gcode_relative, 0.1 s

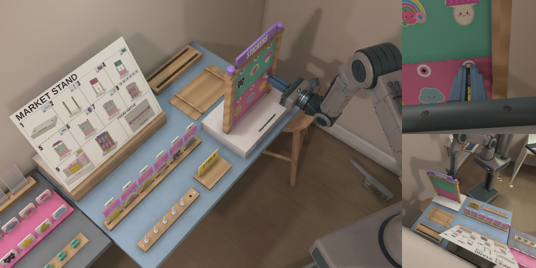R 720 38 162, 90 44 1, 44 -90 -1, 4. Base. Camera -56 643 1218, 52 -23 -83, -40 -92 1

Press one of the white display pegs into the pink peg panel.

G91 G1 X0.7 Y0.4 Z0.0 A0.0 B0.0 C0.0 S0.0
